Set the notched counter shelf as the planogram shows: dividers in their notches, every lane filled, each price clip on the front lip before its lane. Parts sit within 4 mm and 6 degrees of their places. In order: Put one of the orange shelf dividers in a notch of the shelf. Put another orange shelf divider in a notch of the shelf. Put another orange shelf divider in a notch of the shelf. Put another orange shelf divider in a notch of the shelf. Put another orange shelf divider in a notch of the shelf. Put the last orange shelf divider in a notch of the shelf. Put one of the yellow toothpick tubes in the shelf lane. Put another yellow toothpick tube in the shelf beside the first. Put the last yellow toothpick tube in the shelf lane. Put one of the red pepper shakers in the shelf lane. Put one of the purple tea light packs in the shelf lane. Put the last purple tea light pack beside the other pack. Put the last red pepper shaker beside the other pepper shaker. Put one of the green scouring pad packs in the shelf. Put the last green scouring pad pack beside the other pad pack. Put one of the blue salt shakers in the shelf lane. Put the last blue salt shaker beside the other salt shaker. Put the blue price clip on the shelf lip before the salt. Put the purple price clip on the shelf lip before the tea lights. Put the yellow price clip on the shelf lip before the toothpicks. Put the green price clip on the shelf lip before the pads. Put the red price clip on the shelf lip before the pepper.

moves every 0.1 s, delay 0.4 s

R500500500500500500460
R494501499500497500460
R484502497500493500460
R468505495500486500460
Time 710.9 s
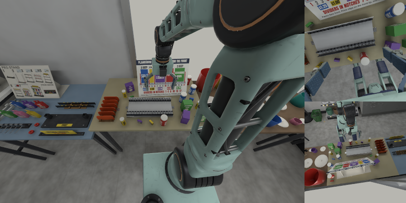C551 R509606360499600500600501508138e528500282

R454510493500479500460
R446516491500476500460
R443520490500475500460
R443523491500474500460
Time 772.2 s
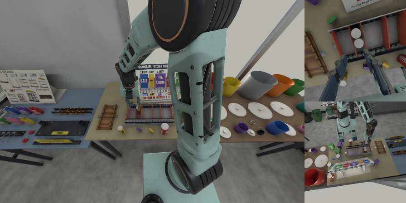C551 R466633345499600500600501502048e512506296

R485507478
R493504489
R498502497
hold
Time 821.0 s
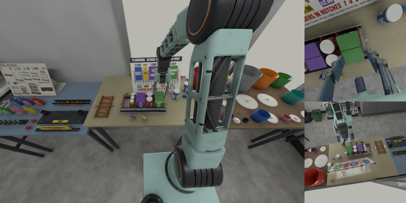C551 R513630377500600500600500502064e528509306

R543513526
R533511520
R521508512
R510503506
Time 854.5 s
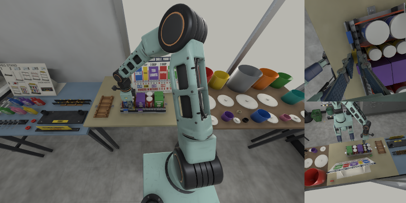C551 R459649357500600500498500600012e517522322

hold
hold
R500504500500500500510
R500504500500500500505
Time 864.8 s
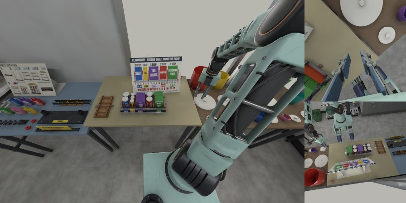C551 R579628370500600500587500451031e558510299

B518510500
B531516501
B541523501
B548527501
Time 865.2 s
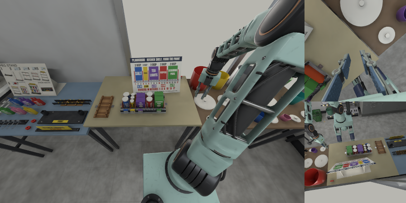C551 R579628370500600500587500451031e558509299

B552529501
B552528501
B549526500
B542523500
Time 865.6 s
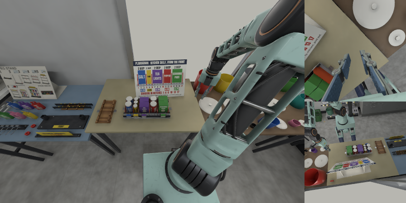C551 R579628370500600500587500451031e560509296

B532518501
B520511501
B508504500
hold
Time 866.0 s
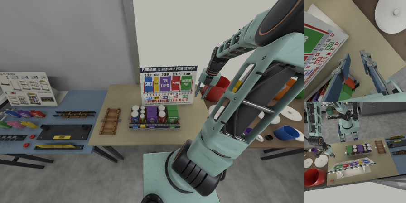C551 R579628370501600500587499451031e560509296

hold
hold
hold
hold
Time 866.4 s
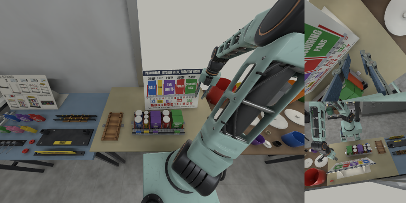C551 R579628370501600500587499451031e558509299

R509500503500503500500
R520499508500508500500
R533497515501514501500
R543494522501519501500
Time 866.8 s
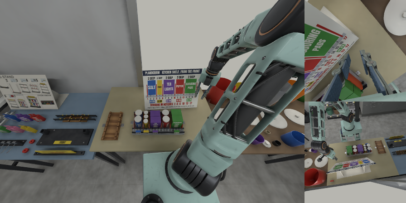C551 R579628370501600500587500451031e558509299

R546492531501524501500
R541493538502527501500
R530495546502528501500
R519498552502529500500
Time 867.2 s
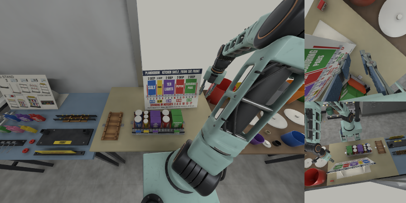C551 R590627375500600501579501438031e562512302

R505505556503528500500
R494512557503527500500
R487523552502523499500
R483534545502519499500
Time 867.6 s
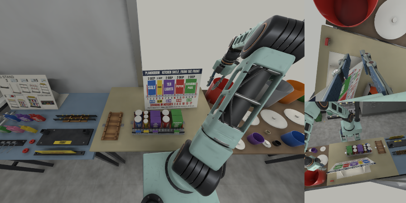C551 R605624393498600502547503412031e569524314

R485543533502513499500
R490548521502507499500
R495541510502503499500
R498528504
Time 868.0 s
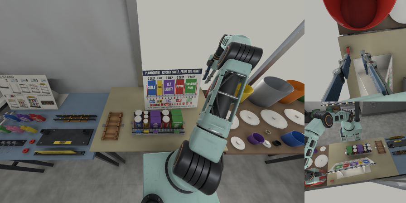C551 R602631415499600505512505401031e568543331

R499513501
R499504500501500500500
hold
R500500500
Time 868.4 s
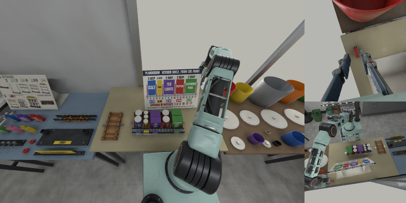C551 R598649423500600506501506400031e566557339

hold
hold
hold
R501500499
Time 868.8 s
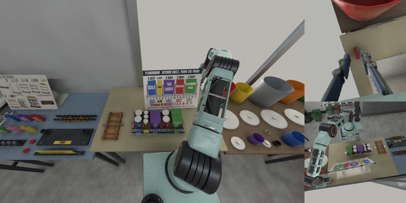C551 R598652423500600507501507400031e566557340

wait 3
R497508500499499500500
R495515501498498500500
R496518501
R499514500499500500479
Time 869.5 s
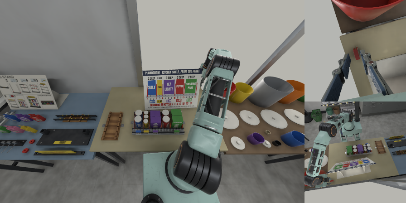C551 R599652423500600507501507400031e566557339

R501507499500500500500
R500503500
hold
R500500500500500500495
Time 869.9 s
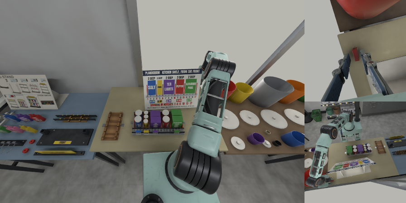C551 R597657423500600505503505400031e566561341

hold
R500498500
R500490500
R500479500
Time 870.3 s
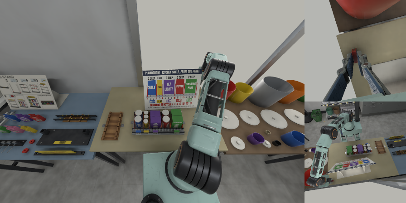C551 R597659423500600505503505400013e566562341

R500464500
R500451499e501481492
R500444498
R501445494
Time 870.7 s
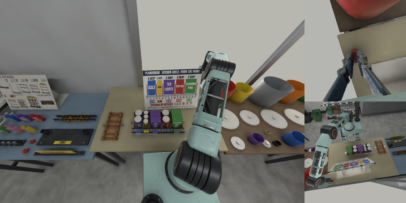C551 R597656423500600505503505400012e566561341

R500450481
R500455466
R498462454499501501500
R496469449
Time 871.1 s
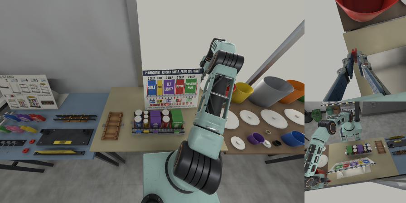C551 R597634422500600506503506400012e566552338

R492475446
R488479445498500500500
R482483445
R475487447497500501500
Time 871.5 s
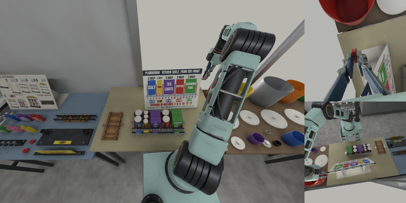C551 R597616407500600506502506400012e563532326

R466493452
R458498458
R451504468498501500500
R446509476
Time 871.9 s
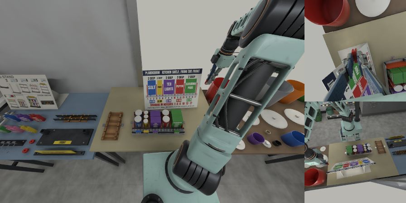C551 R591607383501600505502505400012e556512306

R444515486497500501500
R444518493498500501500
R445523499
R446525503
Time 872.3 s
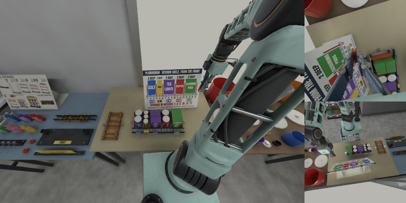C551 R573607366501600503501503400012e545502289

R450527506499500501500
R455528508
R466524507e499506519
R479516505e501504513
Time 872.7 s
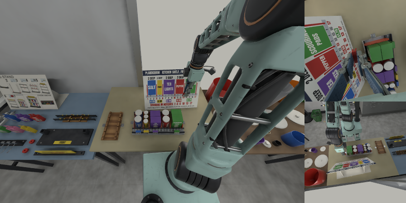C551 R545617363501600501501501400012e538501287

R491508503
R497502501
R500499500500500500500
hold
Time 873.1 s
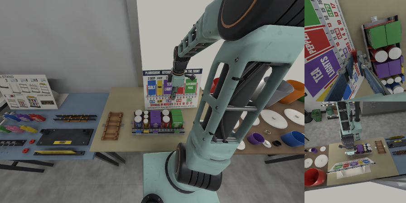C551 R531626365500600500501500400012e536503294

R500500500 B498499500
B491496500
B478492500
B464487500
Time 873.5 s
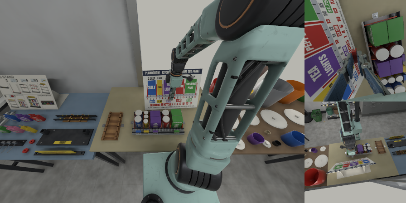C551 R529628366500600500501500400012e536504296

B454483500
B450481500
B452482500
B462485500
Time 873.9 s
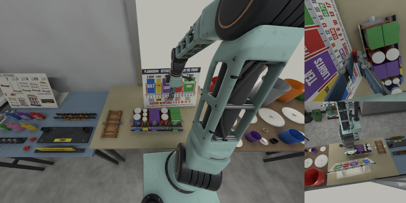C551 R529628365500600499501499400012e535504297

B475490499
B490496499
hold
hold
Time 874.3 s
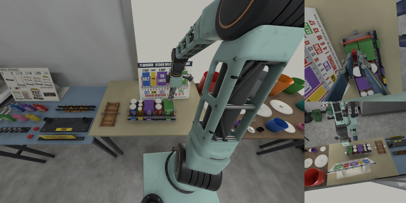C551 R529627366500600500501500400012e535504298

R494500495 B499500500
R486500488
R474500480
R465504474
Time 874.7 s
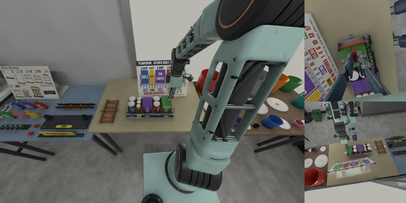C551 R529628366500600500501500400012e536504295

R462513471
R463522472
R471532479
R482537486
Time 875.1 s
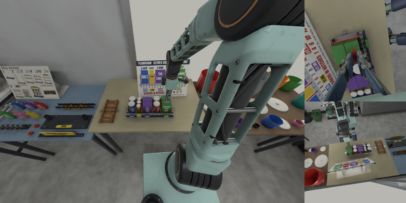C551 R521628359500600500501500400012e534503292

R491532493
R497521498
R499510499
hold
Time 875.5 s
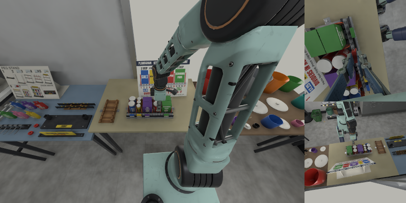C551 R507639348501600500501500400012e529503293

R500500500
hold
R501501501
R502506501501500499500
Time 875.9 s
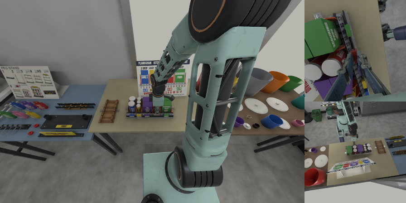C551 R506647347500600499501499400012e527506300

R502511502
R502515501
R501517501
R500514501
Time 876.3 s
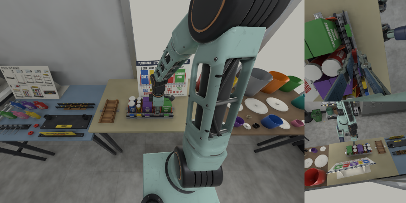C551 R506648347500600500501500400012e527506300

R500510501
R500505501
R500505501
hold
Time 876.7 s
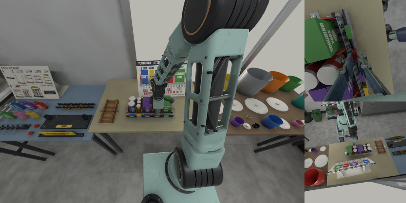C551 R507655347501600500501500400012e525509306

hold
R500505501500500500510
R500505501500500500505
hold
hold
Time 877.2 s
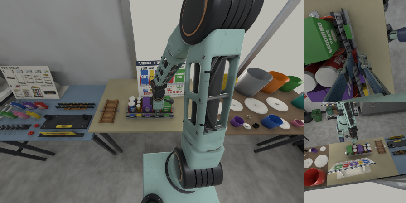C551 R506655348501600500501500400012e525509307

hold
hold
R500491500
R500479500
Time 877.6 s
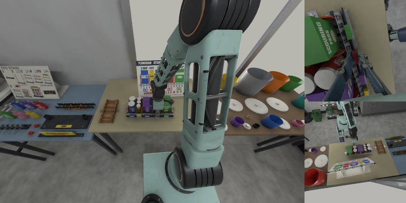C551 R507656347501600500501500400017e525510307

R500464500
R500454500500498500540
R498453501500490500540
R498461502499480500540
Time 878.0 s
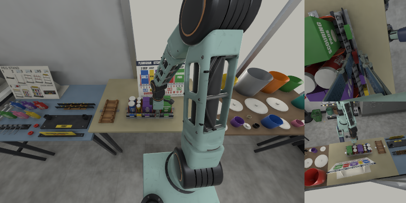C551 R507653347501600500501500400017e526508303

R496472504498469500540
R495480506499461500540
R495485506499457500540
R495488506499457500540e506500501
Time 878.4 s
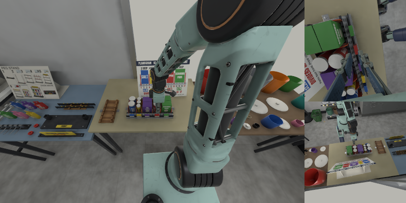C551 R506637348501600501507501400024e528502291

R495490506499458500540
R495492506499458500540
R495493505499459500531
R495494505500462500500
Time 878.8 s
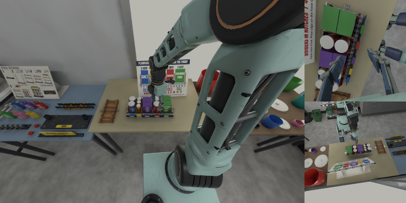C551 R504627350500600501559500419078e529500286

R497496504500471500500
R498498503500481500500
R499499501500490500500
hold
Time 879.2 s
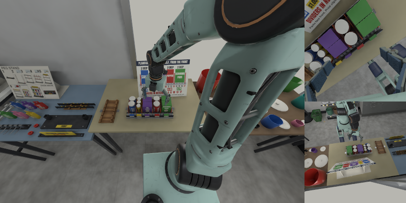C551 R502623352500600500595500470135e531501287

hold
hold
hold
hold
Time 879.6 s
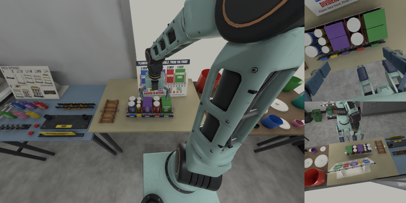C551 R501621353500600500600500502138e532501287

hold
hold
hold
hold
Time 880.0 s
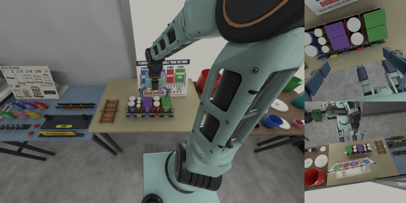C551 R501621353500600500600500502138e532501287

hold
hold
hold
hold
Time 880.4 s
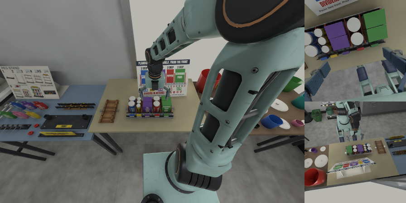C551 R501621353500600500600500502138e532501287

done
